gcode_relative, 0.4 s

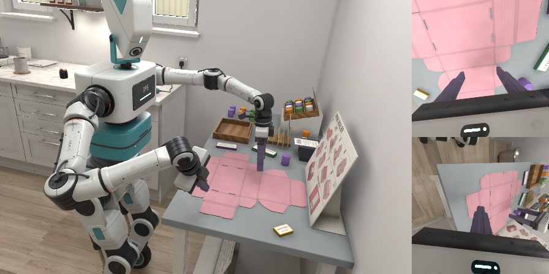R 459 -232 980, 16 60 -78, 23 75 62, 0. L 626 75 946, 11 0 -99, 0 100 0, 96. Base. Camera 623 -1055 1554, -19 89 -42, 97 24 7

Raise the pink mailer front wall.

T1 G91 G1 X23.5 Y83.0 Z-23.0 A2.9 B-0.6 C3.9 S0.3
